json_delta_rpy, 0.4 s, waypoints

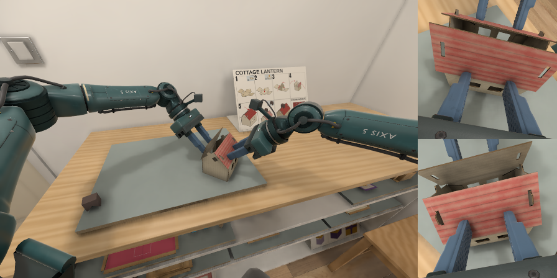R 483 42 103, 14 69 -71, 98 -20 0, 40. L 503 138 94, -14 -69 -71, -98 20 1, 40. Base. Camera 114 23 393, 80 22 -56, 26 -96 0

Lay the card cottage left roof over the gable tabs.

{"right": {"position": {"x": -0.1, "y": 0.2, "z": -3.4}, "rotation": {"roll": -0.5, "pitch": 0.1, "yaw": 0.2}}, "left": {"position": {"x": -2.4, "y": -15.4, "z": 9.6}, "rotation": {"roll": -0.1, "pitch": 0.0, "yaw": 0.0}}, "base": {"forward": -0.1, "left": 0.0, "turn_left": 0.0}}
